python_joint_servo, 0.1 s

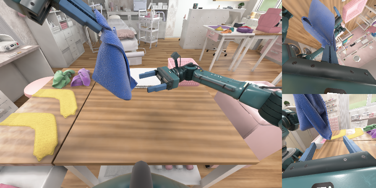R joints 77 33 -84 71 -11 71 -95, 495 -19 1020, -32 95 -4, 95 32 1, 90. L joints 96 45 -44 108 116 -85 -55, 387 94 1239, 20 -74 -64, 69 -36 63, 3. Torso joints 341. Base. Head 0 40. Camera 114 0 1278, 77 0 -64, 0 -100 0
right.servo_j([1.344, 0.579, -1.468, 1.238, -0.188, 1.243, -1.654])
right.gripper.move(0.090)
left.servo_j([1.674, 0.794, -0.763, 1.881, 2.016, -1.491, -0.959])
left.gripper.move(0.003)
torso.move(0.341)
base.move(0.000, 0.000, 0.000)
head.move(0.002, 0.700)

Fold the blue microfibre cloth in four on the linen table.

right.servo_j([1.337, 0.555, -1.465, 1.273, -0.198, 1.185, -1.647])
left.servo_j([1.674, 0.794, -0.762, 1.882, 2.016, -1.490, -0.961])
left.gripper.move(0.000)
